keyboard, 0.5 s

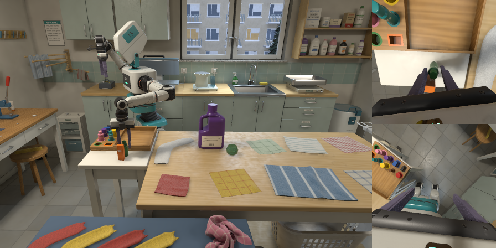R -641 295 1791, 0 100 0, -49 0 87, 128. L -361 613 1197, -1 100 0, 99 1 17, 43. Base. Camera 681, 0 37 93, 100 0 0

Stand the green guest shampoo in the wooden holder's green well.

L> x7
